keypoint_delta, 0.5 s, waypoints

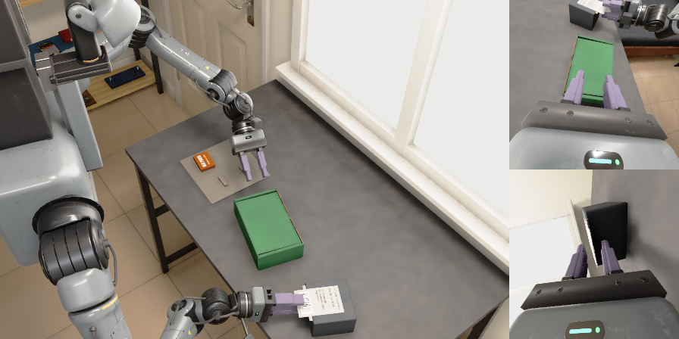R 91 1256 690, 98 17 12, -17 99 -2, 29. L -10 1174 1055, 25 57 -78, -94 -3 -33, 37. Base. Camera 2111, -1 74 68, 100 1 0

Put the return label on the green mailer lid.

R499501500496526498505474500 L500500500 B500500500
